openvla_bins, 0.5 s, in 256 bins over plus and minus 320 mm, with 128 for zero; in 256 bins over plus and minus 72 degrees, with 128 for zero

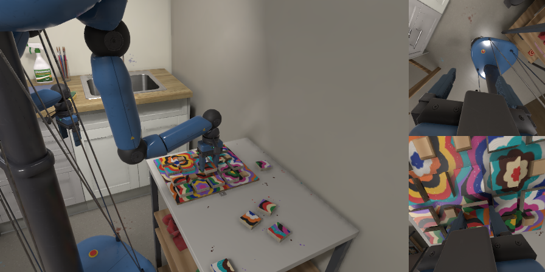R 19 127 1138, -5 87 49, 90 -18 40, 53. L -601 15 1209, -5 87 49, 83 31 -47, 94. Base. Camera 1571, 5 -87 -49

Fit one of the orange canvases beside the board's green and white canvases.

127 137 133 128 128 128 183 128 128 128 128 128 128 255 128 128 128
